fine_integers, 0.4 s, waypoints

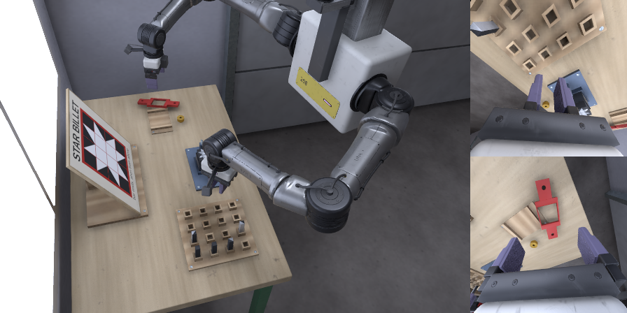R 465 -453 140, 0 0 -100, -60 -80 0, 94. L 490 81 109, -1 1 -100, 50 -86 -1, 23. Camera 862 683 1034, -38 -55 -75, -86 51 7
46526,-45268,13954,-29798,9940,-40,9394,49002,8097,10866,-30232,-8193,116,2313

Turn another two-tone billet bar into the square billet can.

46532,-45241,13915,-29807,9943,-32,9394,52380,19596,10753,-26880,-16189,64,2313
